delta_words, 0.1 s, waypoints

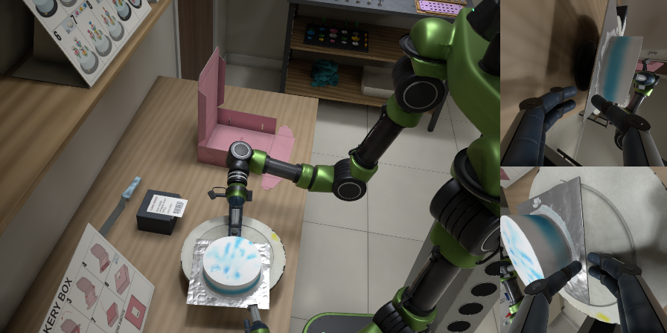R 14 1108 910, -1 81 -59, 2 59 81, 8, tips 0 -11 145, 12 14 148, -12 14 148. L 64 1124 652, -16 47 87, -9 -88 46, 21, tips 0 20 146, 12 -18 147, -12 -19 147. Base. Camera 1221, 4 68 74, 100 -5 0

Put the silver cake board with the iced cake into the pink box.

R left 5 up 2 away 3 open 1t500496500i500501499m500502499 L away 1 tipaway 0 open 1t500500500i500500500m500500500 B500500500
